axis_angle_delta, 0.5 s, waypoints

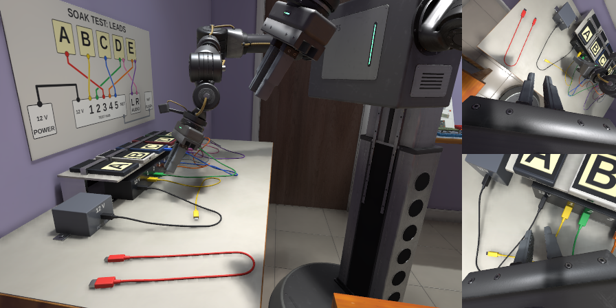R 624 -61 83, 50 5 -87, 12 -99 1, 21. L 503 234 304, 39 -29 -88, 0 -95 31, 17. Base. Camera 685 626 321, -31 -91 -29, -95 32 2

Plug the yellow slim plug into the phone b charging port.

right position: -2.4 4.4 0.4; rotation: 0.01 0.00 1.00 34.1
left position: 0.0 0.0 0.0
